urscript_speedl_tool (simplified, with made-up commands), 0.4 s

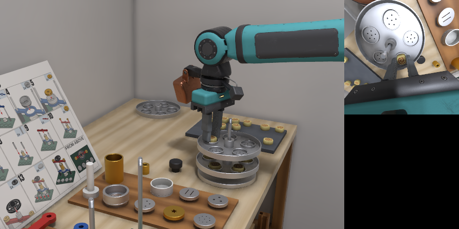R 108 437 1039, -1 100 0, -72 0 -70, 24. Camera 536, 1 35 94, 100 -2 0

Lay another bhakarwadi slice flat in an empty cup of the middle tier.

speedl(in_tool([-0.001, 0.000, -0.012, 0.00, 0.00, 0.00]), a=5)
rq_move(187)
